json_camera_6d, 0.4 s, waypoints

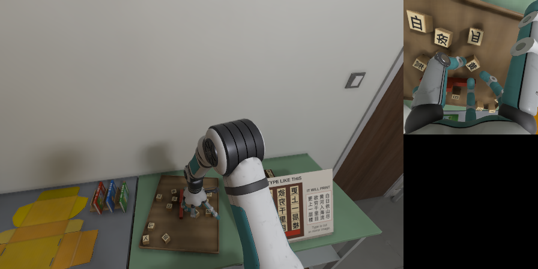R -30 355 906, 0 81 59, -71 41 -57, 40, tips 0 -28 146, 112 -37 130, 16 23 147, -16 23 146, -113 -37 129. Base. Camera 876, 0 -81 -58
{"arm": {"position": [-0.030, 0.355, 0.906], "rotation": [0.706, 0.418, -0.571, -0.708, 0.413, -0.573], "gripper": 0.040, "thumb": [0.000, -0.028, 0.146], "index": [0.112, -0.037, 0.130], "middle": [0.016, 0.023, 0.147], "ring": [-0.016, 0.023, 0.146], "little": [-0.113, -0.037, 0.129]}, "base": [0.000, 0.000, 0.000]}

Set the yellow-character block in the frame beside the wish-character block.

{"arm": {"position": [-0.031, 0.375, 0.914], "rotation": [0.696, 0.421, -0.581, -0.718, 0.407, -0.565], "gripper": 0.040, "thumb": [0.000, -0.028, 0.146], "index": [0.113, -0.037, 0.129], "middle": [0.016, 0.022, 0.147], "ring": [-0.016, 0.022, 0.146], "little": [-0.113, -0.037, 0.129]}, "base": [0.000, 0.000, 0.000]}
